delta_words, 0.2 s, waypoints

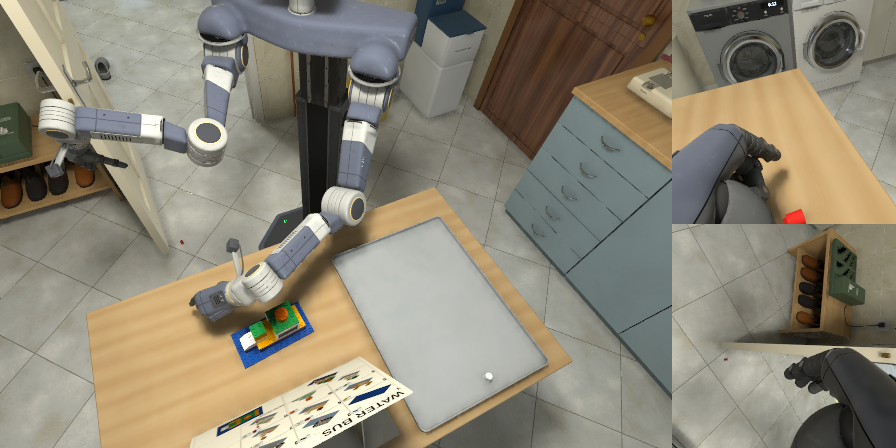R -592 786 731, 40 86 30, -91 33 25, 96, tips 15 -12 123, 21 106 124, 4 106 125, -13 107 122, -28 104 102. L -280 924 419, -21 88 43, 89 0 45, 70, tips 15 12 123, 15 -102 125, 6 -44 74, -10 -40 66, -21 -39 60. Base. Camera 1845, 3 82 58, 100 -4 0

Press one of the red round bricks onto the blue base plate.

R right 1 ccw 1 L tipnear 1 close 26t500479494i500512501m500499499r500500501l500500500 B501499500
